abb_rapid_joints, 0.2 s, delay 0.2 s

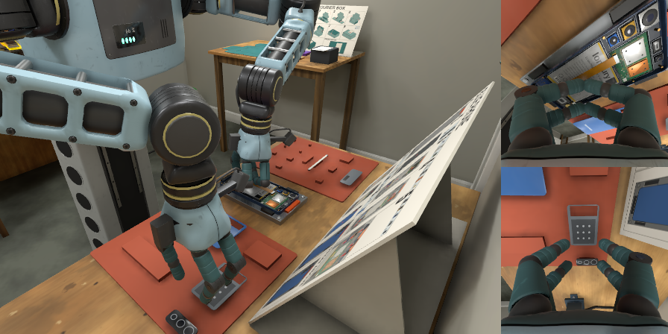R joints 97 63 -116 112 -95 70 -118, 427 -274 64, 0 0 -100, 97 -23 0, 39, tips 19 -28 131, 19 27 131, -19 27 131, -19 -28 131. L joints 82 19 -108 104 -97 67 40, 353 -10 22, -10 -10 -99, 70 -71 0, 0, tips 19 6 109, 19 -7 109, -19 -6 109, -19 6 109. Torso joints 678. Base. Camera 625 -497 405, -41 76 -51, 88 47 -2
T_ROB_R: MoveAbsJ [96.9,63.3,-116.5,112.1,-95.0,70.1,-117.9], vmax, fine, tool0;
T_ROB_R: g_MoveTo 38.8;
T_ROB_R: Set_thumb [18.6,-27.6,130.8];
T_ROB_R: Set_index [18.6,27.4,130.8];
T_ROB_R: Set_middle [-18.6,27.5,130.7];
T_ROB_R: Set_ring [-18.6,-27.6,130.7];
T_ROB_L: MoveAbsJ [81.9,18.9,-107.9,103.6,-96.6,66.6,40.3], vmax, fine, tool0;
T_ROB_L: g_MoveTo 0.0;
T_ROB_L: Set_thumb [18.6,5.9,108.8];
T_ROB_L: Set_index [18.6,-6.7,109.2];
T_ROB_L: Set_middle [-18.6,-6.3,108.8];
T_ROB_L: Set_ring [-18.6,6.4,109.1];
Set_torso [678.1];
Set_base [0.0,0.0,0.0];

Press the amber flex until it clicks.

T_ROB_R: MoveAbsJ [96.9,63.2,-116.4,112.0,-94.9,70.1,-117.9], vmax, fine, tool0;
T_ROB_R: g_MoveTo 38.5;
T_ROB_R: Set_thumb [18.6,-27.7,130.8];
T_ROB_R: Set_index [18.6,27.5,130.8];
T_ROB_R: Set_middle [-18.6,27.6,130.6];
T_ROB_R: Set_ring [-18.6,-27.7,130.6];
T_ROB_L: MoveAbsJ [80.3,18.8,-108.6,102.9,-98.0,65.1,44.4], vmax, fine, tool0;
T_ROB_L: Set_thumb [18.6,4.3,107.5];
T_ROB_L: Set_index [18.6,-4.3,107.7];
T_ROB_L: Set_middle [-18.6,-3.8,107.3];
T_ROB_L: Set_ring [-18.6,4.1,107.6];
Set_base [-0.2,-0.1,0.0];
